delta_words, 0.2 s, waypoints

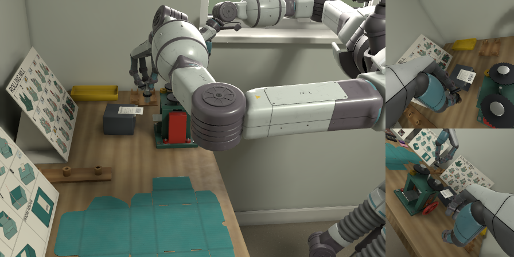R 36 561 1588, -12 99 -8, -83 -14 -54, 37, tips 21 29 153, 33 87 154, 9 86 154. L -125 522 1297, 4 100 -1, 82 -4 -58, 4, tips 21 -44 153, 34 -66 154, 8 -70 154. Base. Camera 758, 2 47 88, 100 -5 0

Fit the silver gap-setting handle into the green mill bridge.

R right 0t500500500i500500500m500500500 L right 19 up 14 away 17 tipnear 1 ccw 15 close 4t504470487i496515493m499515492 B500500500
